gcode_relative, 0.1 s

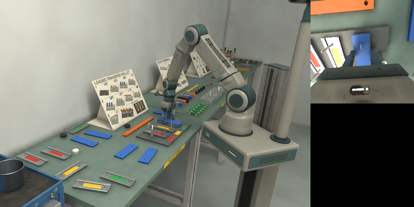R 222 -424 38, 0 0 -100, -77 -64 0, 47. Base. Camera 944 1000 691, -38 -86 -33, -92 39 7

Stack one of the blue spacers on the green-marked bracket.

G91 G1 X0.0 Y0.0 Z0.0 A0.0 B0.1 C-0.5 S56.9
